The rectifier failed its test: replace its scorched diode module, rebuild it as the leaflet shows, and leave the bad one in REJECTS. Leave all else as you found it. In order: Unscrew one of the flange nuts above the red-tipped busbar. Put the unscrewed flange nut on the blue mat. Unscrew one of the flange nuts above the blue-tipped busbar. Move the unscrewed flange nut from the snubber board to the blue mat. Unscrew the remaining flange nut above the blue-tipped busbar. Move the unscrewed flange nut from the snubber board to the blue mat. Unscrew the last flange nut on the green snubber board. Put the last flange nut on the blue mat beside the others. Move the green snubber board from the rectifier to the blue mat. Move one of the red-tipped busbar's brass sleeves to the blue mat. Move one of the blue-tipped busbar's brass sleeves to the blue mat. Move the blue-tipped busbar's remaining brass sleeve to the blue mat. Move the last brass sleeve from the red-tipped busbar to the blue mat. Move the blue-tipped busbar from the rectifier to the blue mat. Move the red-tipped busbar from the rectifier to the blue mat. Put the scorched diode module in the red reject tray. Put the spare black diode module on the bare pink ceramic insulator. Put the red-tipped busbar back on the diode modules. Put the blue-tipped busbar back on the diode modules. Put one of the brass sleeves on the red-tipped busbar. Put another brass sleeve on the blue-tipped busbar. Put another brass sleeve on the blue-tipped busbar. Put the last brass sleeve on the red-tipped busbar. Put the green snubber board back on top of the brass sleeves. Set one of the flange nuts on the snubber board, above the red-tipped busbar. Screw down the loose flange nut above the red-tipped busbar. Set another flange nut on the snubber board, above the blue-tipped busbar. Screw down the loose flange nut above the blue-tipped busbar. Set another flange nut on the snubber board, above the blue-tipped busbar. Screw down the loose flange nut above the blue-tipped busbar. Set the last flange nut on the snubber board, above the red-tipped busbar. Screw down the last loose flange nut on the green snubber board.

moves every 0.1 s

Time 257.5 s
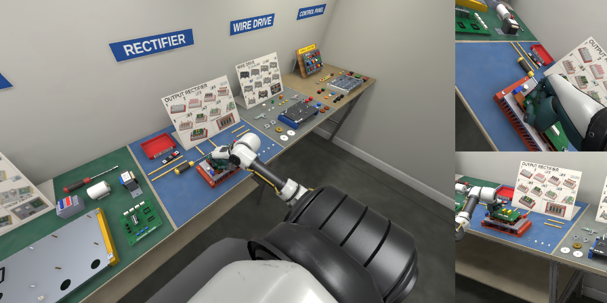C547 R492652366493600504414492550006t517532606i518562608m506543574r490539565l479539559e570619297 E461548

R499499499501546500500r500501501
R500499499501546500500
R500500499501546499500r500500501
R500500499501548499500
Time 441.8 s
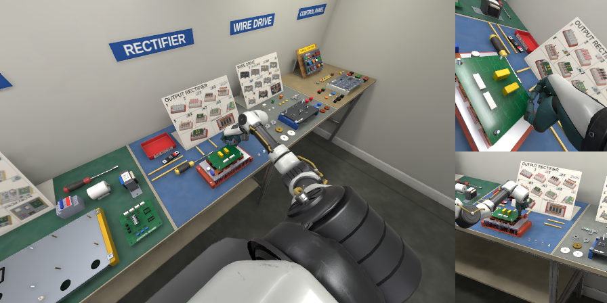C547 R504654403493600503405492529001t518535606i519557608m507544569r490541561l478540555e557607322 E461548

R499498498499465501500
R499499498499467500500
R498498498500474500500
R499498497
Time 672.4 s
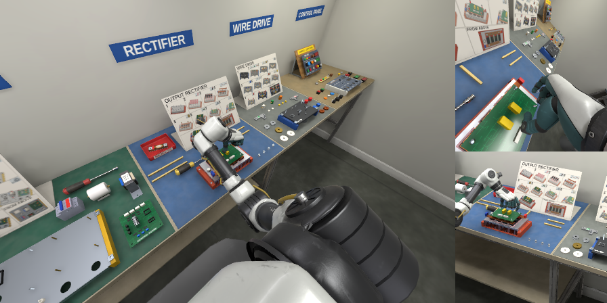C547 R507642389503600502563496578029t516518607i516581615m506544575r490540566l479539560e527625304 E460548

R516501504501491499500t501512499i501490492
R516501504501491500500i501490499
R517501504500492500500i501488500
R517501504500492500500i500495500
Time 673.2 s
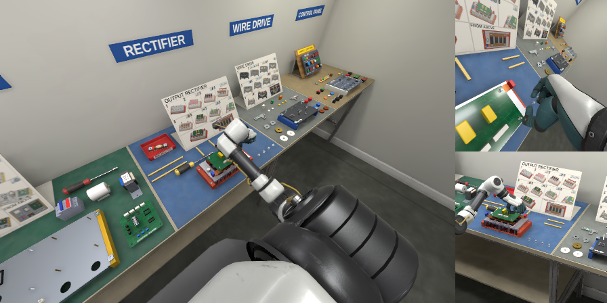C547 R521644394503600504541495591010t517529606i518564608m506544575r490540566l479539560e551622305 E460548

R517501504501491500500t500502499i500496498m500500498r500500499l500500499
R517501505501491500500t500501500i500499500m500500499r500500499l501500500
R517501505501492500500t500503499i500497499m500500499r500500499l500500499
R516501505501492500500t500501501i500502501m500500501r500500501l500500501
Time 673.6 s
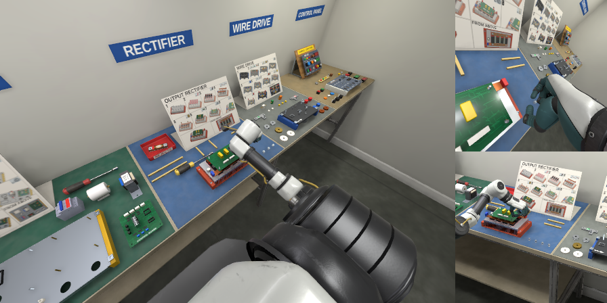C547 R528646396503600506530494595007t517531606i518561607m507544573r490540565l479539559e565617305 E460548

R516500505501491500500
R516500505501491500500
R516501505501491500500
R516502505501492500500
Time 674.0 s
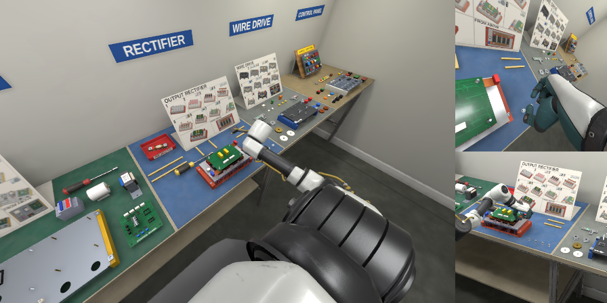C547 R535647399502600507517492598007t517531607i518563608m507544574r490540566l478539560e579607306 E460548

R516502505501492501500
R515504504501492501500
R514507504500492500500
R512510503500494500500
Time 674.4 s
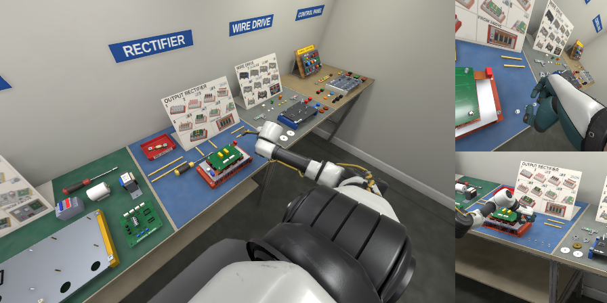C547 R541649401500600508505492600007t517531607i518563608m507544574r490540566l478539560e589596308 E460548

R510512503501495500500
R506515502501496500500
R504516501500497500500
R502516500
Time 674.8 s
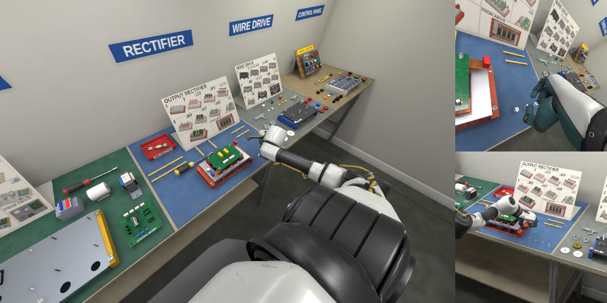C547 R545656402500600509499491600007t517531607i518563608m507544574r490540566l478539560e589598306 E460548

R501516500
R500517500
R499517500
R499517499
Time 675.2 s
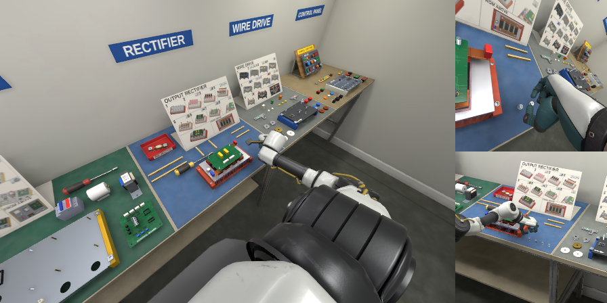C547 R545663403500600508499492600007t517531607i518563608m507544574r490540566l478539560e584605304 E460548

R499516499
R499514499
R499510499
R499506499
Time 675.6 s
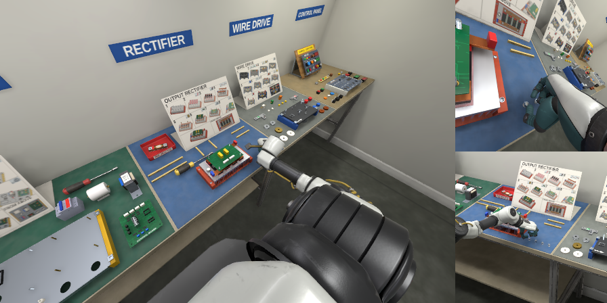C547 R545670402500600508499492600007t517531607i518563608m507544574r490540566l478539560e580609302 E460548

hold
hold
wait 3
R500498500
R500498501
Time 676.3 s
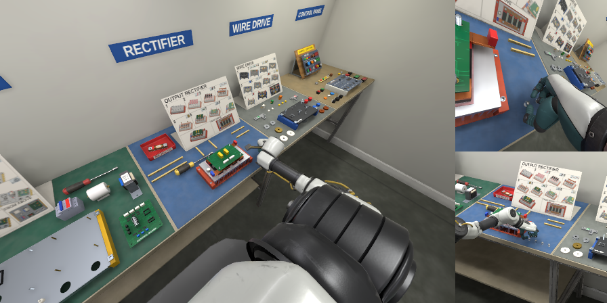C547 R545670403500600509499491600007t517531607i518563608m507544574r490540566l478539560e580610302 E460548

hold
hold
hold
R499502498500499500500
R498506498500498500500
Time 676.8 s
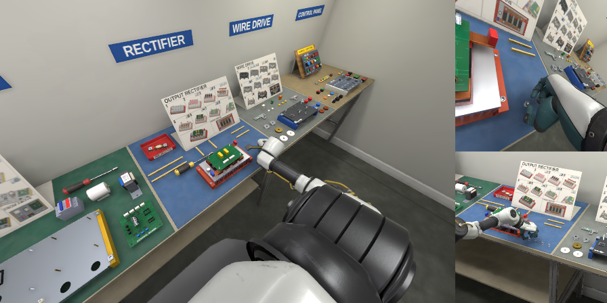C547 R545671403500600509498491600007t517531607i518563608m507544574r490540566l478539560e579610302 E460548

R499507498500498500500
R499505499
hold
R499500500
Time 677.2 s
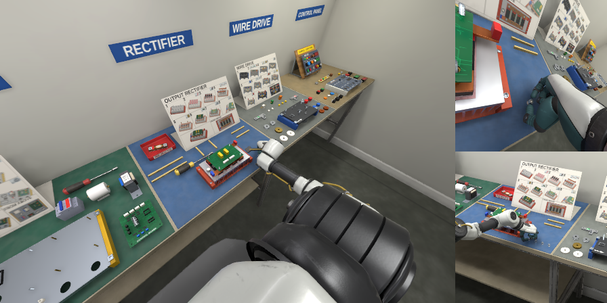C547 R545674403499600509497491600007t517531607i518563608m507544574r490540566l478539560e578611301 E460548

hold
hold
Rt500505500i500495500
hold
Ri500495500
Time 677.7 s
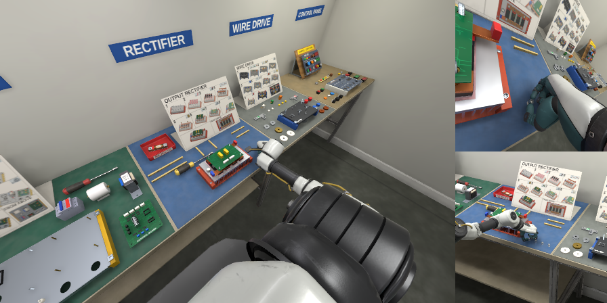C547 R545674403499600509497491600003t517534607i518560608m507544574r490540566l478539560e578612301 E460548

Rt500498500i500495500
Rt500498499i500499499
Rt501501498i501497498m500500499r500500498l500500499
R499498499t501504498m500500497r500500497l501500497
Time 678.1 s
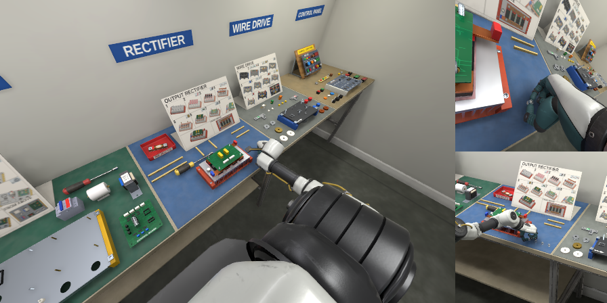C547 R545674403499600509497491600003t517533606i519557607m507544574r490540566l478539560e578612301 E460548

R499493499i501497499r500500497
R499487499m500500497r500500497l501500497
R499478499t500503499i500496498m500500497r500500497
R497469499500498500500m500500497l500501498
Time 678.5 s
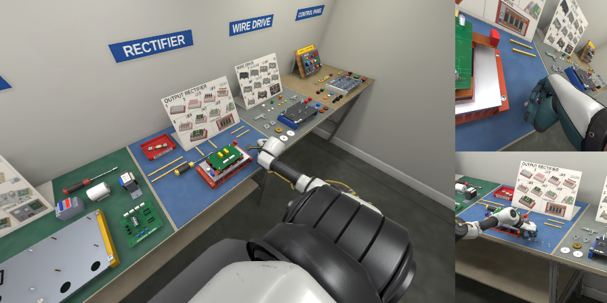C547 R545669403499600509497491600001t518534606i519557608m507544570r490540562l479539556e581609302 E460548

R490458497500493500500m500500497r500501498
R478451494500486500500l500501499
R462458488500475500500
R448472483500466499500
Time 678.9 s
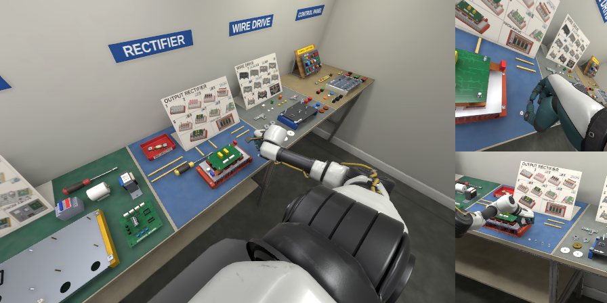C547 R536652400498600509477491597001t518534606i518557608m507544567r490541560l479541555e591594308 E460548

R443484482499462500500
R442489483499461500500
R442491483500461500500
R441492482500460501500
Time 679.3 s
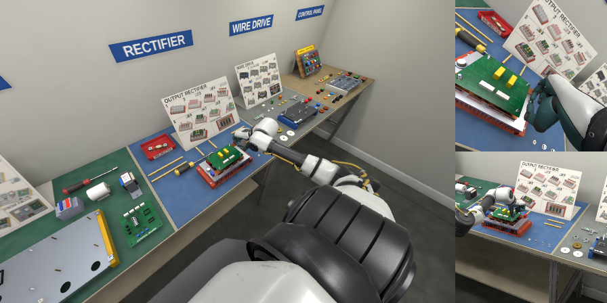C547 R513647392495600506429492570001t518534606i518557608m507544567r490541560l479541555e584600310 E460548

R441492482499460501500
R440491482499460501500
R441491483500462501500
R446492484500465500500
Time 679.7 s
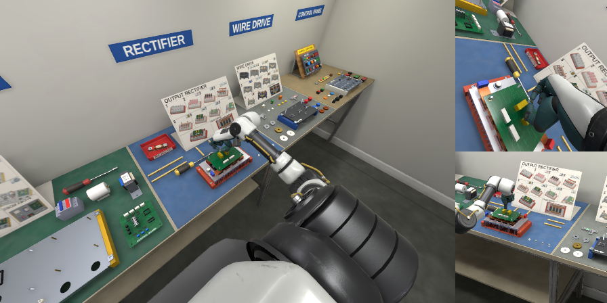C547 R489644385492600502403491522001t518534606i518557608m507544567r490541560l479541555e560612315 E460548

R461500488500474500500
R478510492500484500500
R492513496500493500500i501496498
R498508498m500500499r500501499l500500499
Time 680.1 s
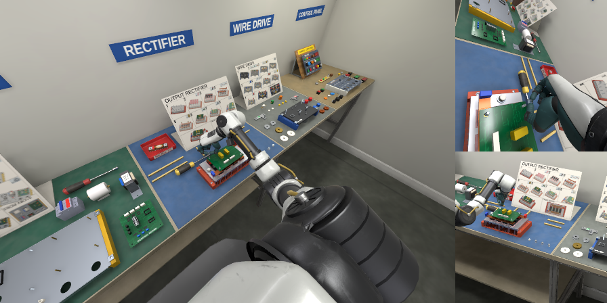C547 R479647381492600500400492495001t518534606i518557608m507544567r490541560l479541555e545615317 E460548

Rt500502500
hold
Ri500497498
hold
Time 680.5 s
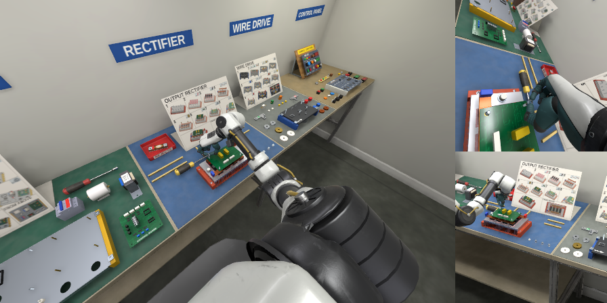C547 R478648381491600500400491495001t518534607i519557608m507544566r490542559l478541554e544615317 E460548

R500499499
R500502499
R500506499
R500508499
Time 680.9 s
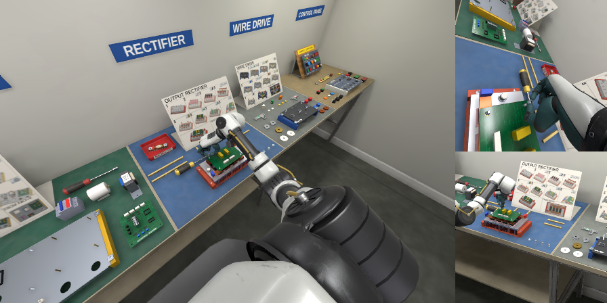C547 R478650381491600500400491495001t518534607i519557608m507544566r490542559l478541554e544616317 E460548

R500507499
R500505499
R500503498
R500502499
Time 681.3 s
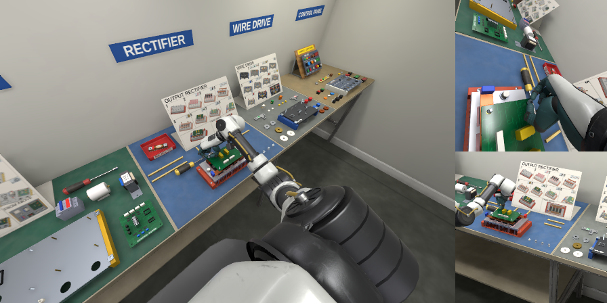C547 R478653381491600500400491495001t517534607i518557608m507544566r490542559l478541554e544616316 E460548

hold
hold
R500499499500522500500t500503499
R501499499500543500500i501496498
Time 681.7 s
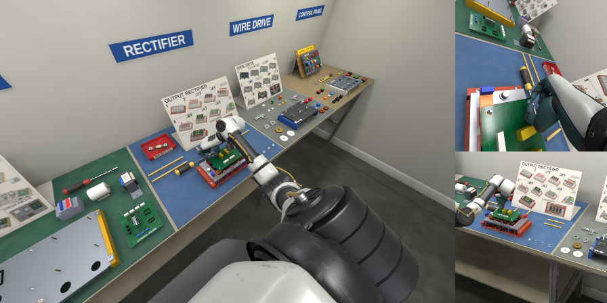C547 R479653382492600500401492506000t518535606i519557608m507544566r490542559l478541554e545618314 E460548

R501498497501551501500m500501499r500500499l500500499
R501498497501549500500t501503499
R500499497500548500500i501495497
R500499498500548500500m500500501
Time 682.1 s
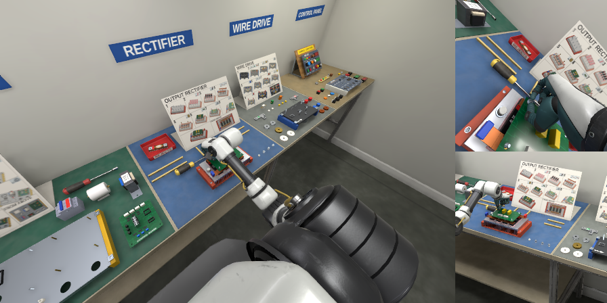C547 R479653382494600506428492569000t517535606i519557608m507545565r490542559l478541553e542627299 E460548

R500499497501549500500l501500501
R500499497501550499500r500500501
R499499497500552499500i501494497r499500500
R499499497500555499500
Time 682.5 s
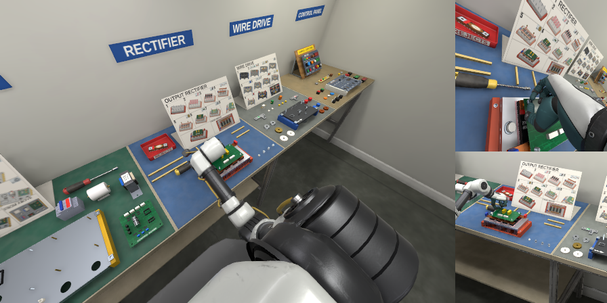C547 R480653381499600508492492599000t517535606i519557608m507544566r490542559l479541554e522631288 E460548

R499499497501554499500t502504499m500500498r500501498l500501499
R498498498501537499500
Rt502503500l500500499
R499498499500503500500
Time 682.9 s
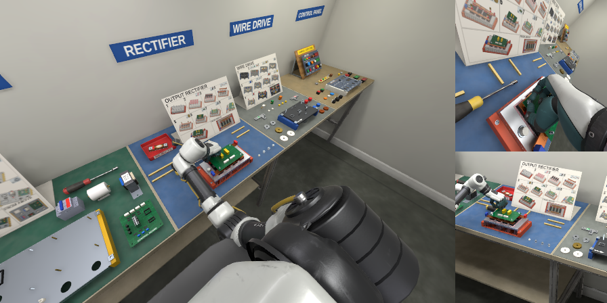C547 R481653381504600508542491590000t517535606i519556608m507544565r490543557l478541553e510627289 E460548

Ri501495497m500500501r500499501
Rt501502499i500496497l500500501
R498499499t500501500i500499499r500500501
Rt500499500i500501500m500500499r500501499l500501500
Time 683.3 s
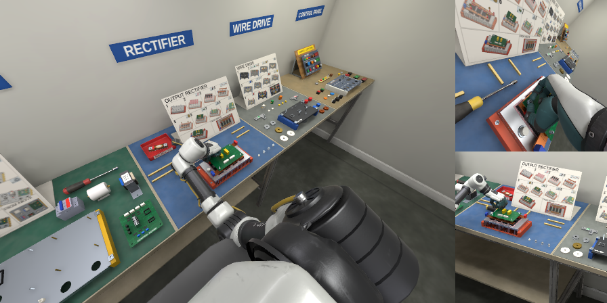C547 R480653381504600508542491590000t517535606i518556608m507544565r490542558l478541553e509627288 E460548

Rt500497500i500503500l500500499
Rt500495500i500504500
hold
Rt501499500i500503500m500499504r500498503l501499502
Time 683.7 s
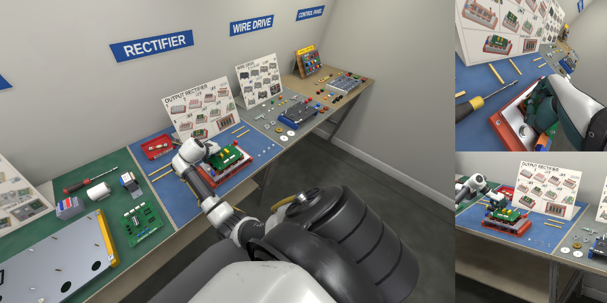C547 R480653381504600508542491590007t516531606i518560608m507544564r490543557l478541552e509627288 E460548

Rt501501500m500500506r500498504l501498503
R500498499500498500500m500499507r500497504l500499502
R500497500500479500500m499500505r500498503l501498503
R500496500500458500500i499500499m499500504r500500502
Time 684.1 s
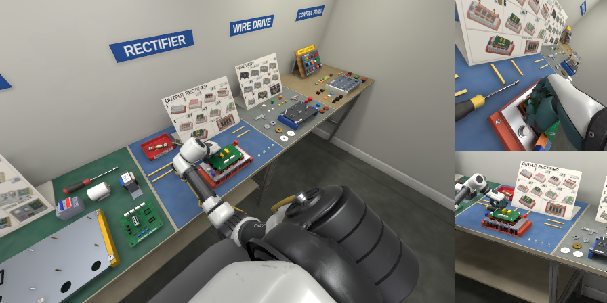C547 R480653381503600508533492594006t517532606i518562608m506543572r491539562l478539555e512628288 E460548

R501496500500447500500m500500502r500500502l501499503
R500496500501447501500r500500502
R499497500501449501500
R498497500500451501500r500501501l500501501
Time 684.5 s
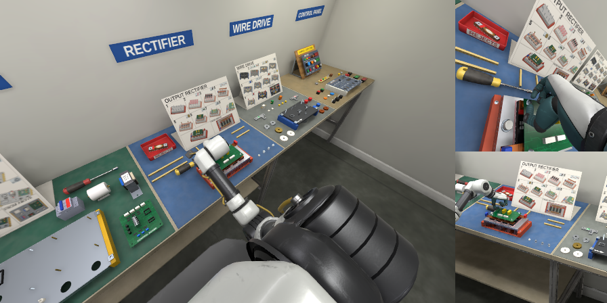C547 R480653382497600508460491591006t517532606i518562607m506543574r491539564l479538558e531630291 E460548

R497498500500451501500r499501501
R497498499500451501500l500501501
R498499499499452501500r500500501
R498499499499451500500
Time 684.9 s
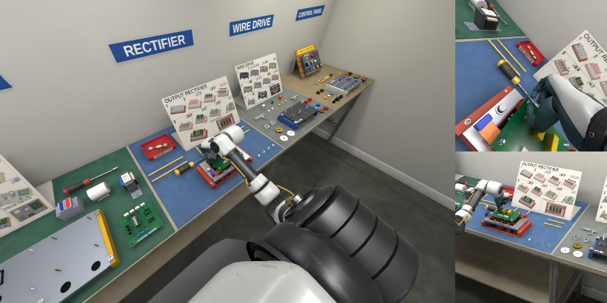C547 R479653382493600504411492545006t517532606i518562607m506543574r490540566l479539559e546623305 E460548

R498499499500450501500
R498498499500462502500
R499497499500482501500
hold
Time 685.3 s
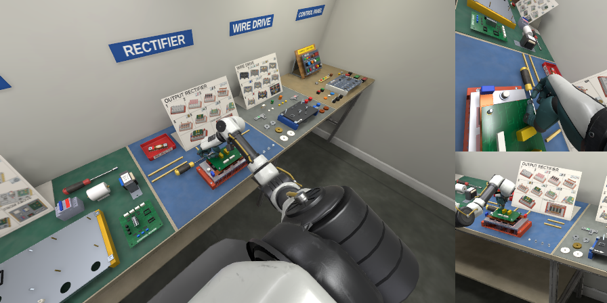C547 R478653381491600500400491496006t517532606i518562607m506543574r490540566l479539559e544616315 E460548

R500498498
hold
hold
hold
R499499498
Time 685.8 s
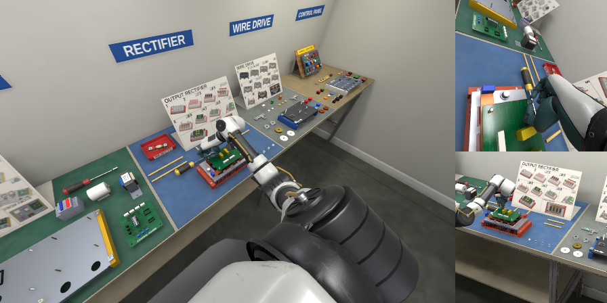C547 R478653381491600500400491495006t517532606i518562607m506543574r490540566l479539559e544616316 E460548

hold
R500499498
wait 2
Rt500505500i500495500
hold
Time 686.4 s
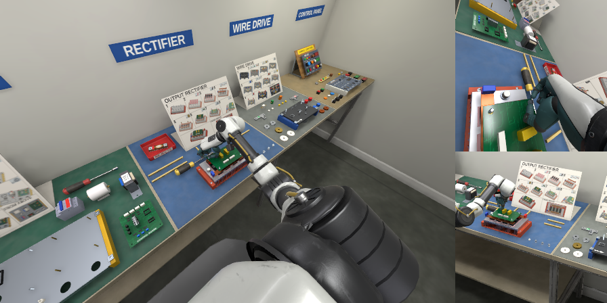C547 R478653381491600500400491495005t517533606i518561608m506543574r490540566l479539559e544616316 E460548

hold
Rt500498500i501495500
Rt500498500i500499500
Rt501502498i501496498m500500499r500500499l500500499
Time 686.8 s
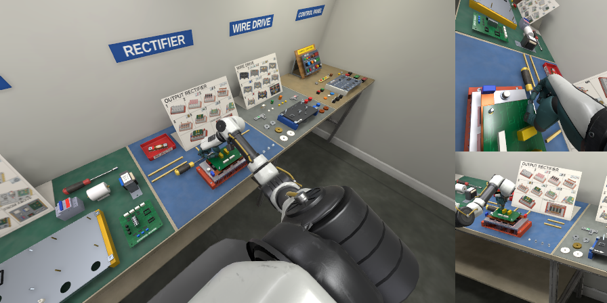C547 R478653381491600500400491495002t517533606i519557608m507543574r490540566l479539559e544616316 E460548

R500499499500506500500t501505498m500500497r500500497l500500498
R501499499500526500500
R501499499500544500500i500496498m500500497l500501498
R501499498500550500500t500503499r500501498
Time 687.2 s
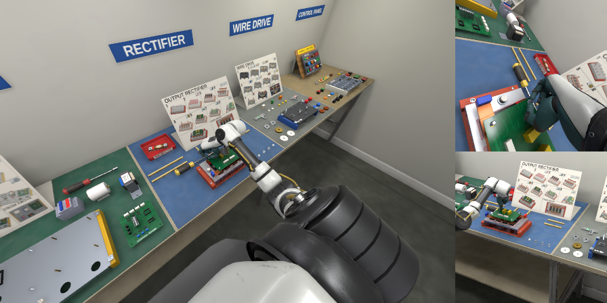C547 R479653381492600502404492528001t518534606i519557608m507543571r490540563l479539557e547621309 E460548

R501499498500549500500
R501499498500548500500t500504499i501494497m500500499l500500499
R501499498501548500500
R501499498501549499500t501505498i502493496m500500498r499500498l500500498
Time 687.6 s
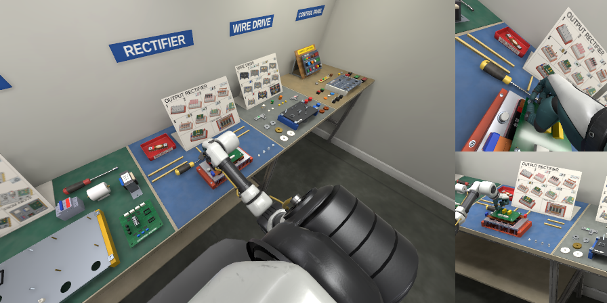C547 R479653382494600507444491583001t517535606i518557608m507543569r490541562l478540556e537629294 E460548

R501499498500551499500
R500499498500552499500
R500499497500555499500
R499499497501551499500
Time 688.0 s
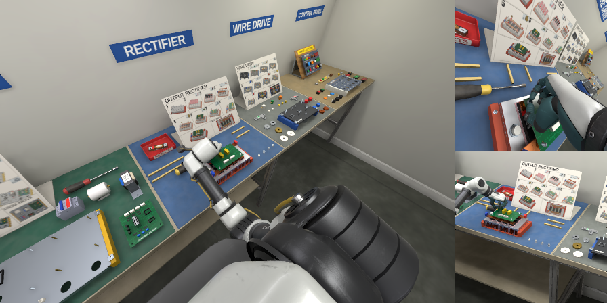C547 R480653381500600508515492599001t517534606i520557608m507543568r490541560l478540554e516629287 E460548

R499498498501532499500
R499498499501513499500
hold
Rt502503499i500495498
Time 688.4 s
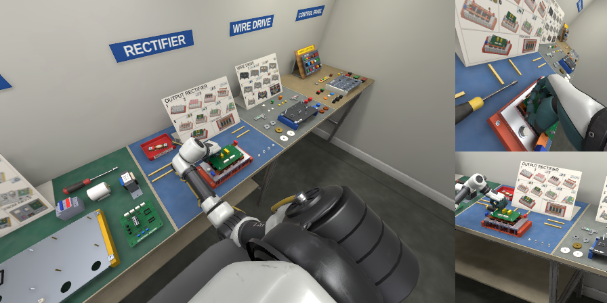C547 R480653381503600508543491590001t517534606i520557608m507543568r490541560l478540554e509627288 E460548

Rt501502499i500497498
Rt500501500i500499500
Rt500499500i501502500
Rt500496500i500504500
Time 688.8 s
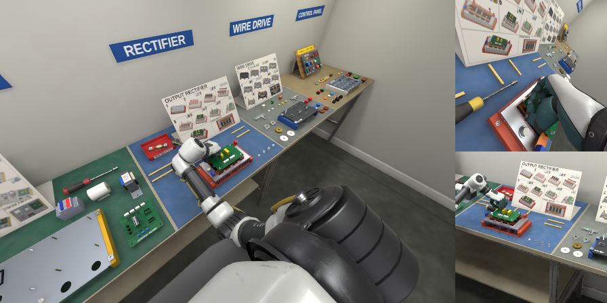C547 R480653381504600508543491590001t517534606i520557608m507543568r490541560l478540554e509627289 E460548

R500499499t500496500
hold
R500498499500495500500t500501500i499503500m500500503r500500502l500500502
R500497499499475500500t501501500m500500505r500500504l501499503
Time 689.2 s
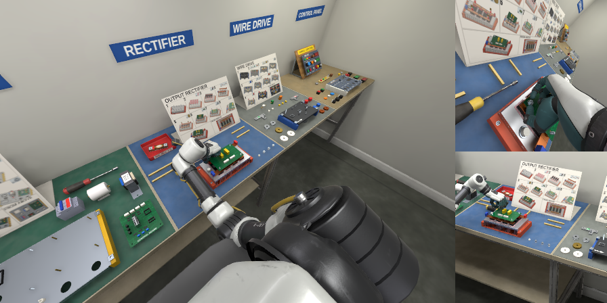C547 R480653381503600508540491591007t517530606i519561608m507543568r490541560l478540555e510627288 E460548

R500496500499455500500t501501500m500500505r500500504
R501496500500447500500r500499503l501499503
R500496500501447501500i499500499m500500502r500500502
R499498500501448501500r500500502
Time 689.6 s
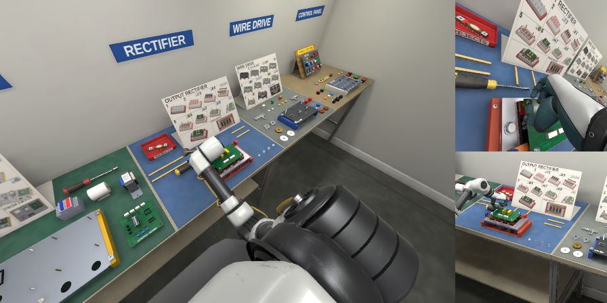C547 R480653382498600508474492596007t517531606i518563608m507543573r490540565l479539559e527631290 E460548

R498498499500450501500
R497498499500452501500
R497498499500452501500
R498499499499451501500
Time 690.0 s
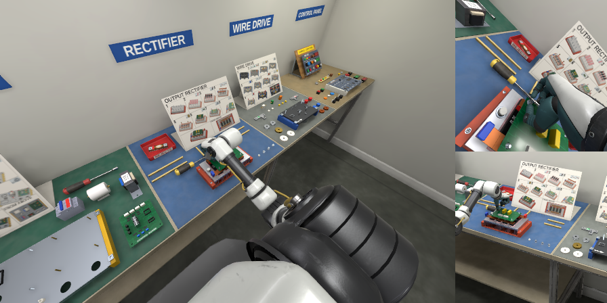C547 R479653382494600505418492557007t518531606i518563607m507543574r490540566l479539559e545625302 E460548

R498499499499450501500
R498499499500452501500
R498498499500467501500
R499497499499485501500
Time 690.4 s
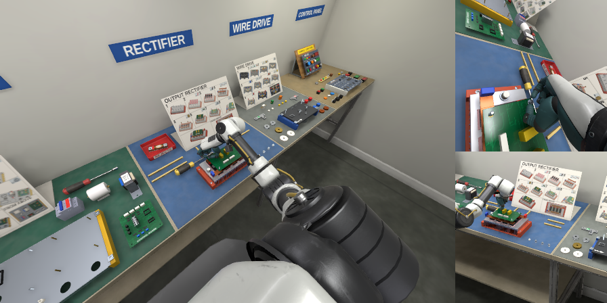C547 R478653381491600500400491498007t518531606i518563607m507543574r490540566l479539559e544617315 E460548

hold
hold
hold
R500499499
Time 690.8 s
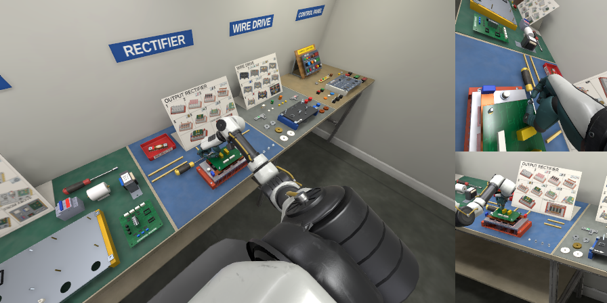C547 R478653381491600499401491495007t518531606i518563607m507543574r490540566l479539559e544616316 E460548

Rt500505500i501496500
hold
Ri501495500
Rt500498500i500496501
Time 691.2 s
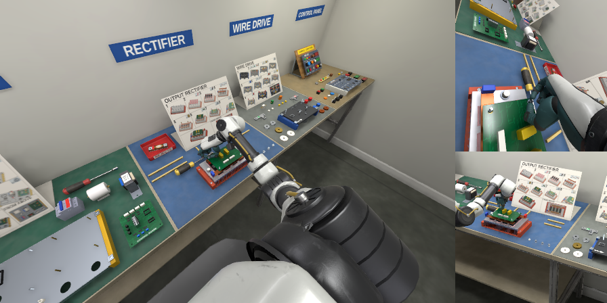C547 R478653381491600499401491495001t518535607i519559608m507543574r490540566l479539559e544616316 E460548

Ri500496501
Rt500502498i500497498r500500499
R500499499501510500500t501504498i501497497m500500498r500500497l500501498
R501500499501531499500t501507498i501495497m500500497l501500497
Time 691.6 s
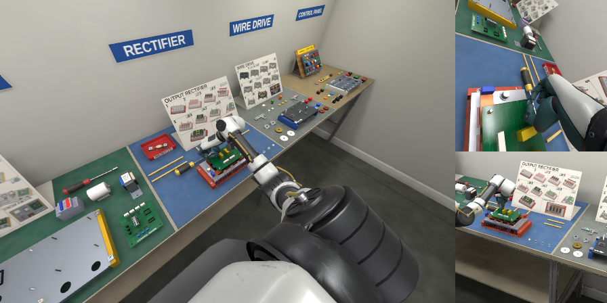C547 R478653381491600500400491500001t518534606i519557607m507543574r490540565l479539559e545617315 E460548

R502499498500546500500t501506498m500500497r500500497l501500497
R501499497500550500500i501494498m500500497r500500497l501500498
R500499498500549500500t501506497i501493496m500500497l500500498
R500499498501549500500t501507497i501492496m500500497r500500497l500500498
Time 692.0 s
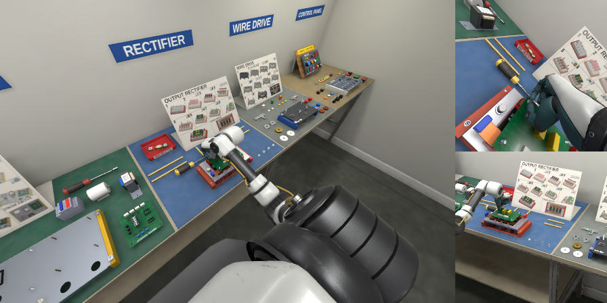C547 R479653382493600505422492562000t517535606i519557608m507543569r490540561l479539555e544626301 E460548

R500499497501548500500i501492495m500500497r500501497l500501498
R500499497501549500500t502508496i502491495m500500497
R500499497500551499500t502509496m500501498l500501499
R499499497500553499500t502510495m500501498r500501499l500501499
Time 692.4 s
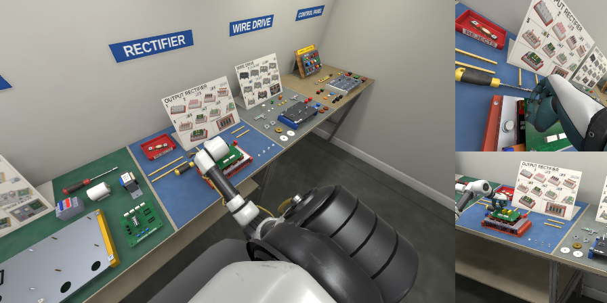C547 R480653382498600508481491598000t517536606i519556608m507544566r490541559l478540553e526631289 E460548

R498499497500555499500i502490494
R498499497501548499500t503511495i502489494r500501499
R498498498501528499500
hold
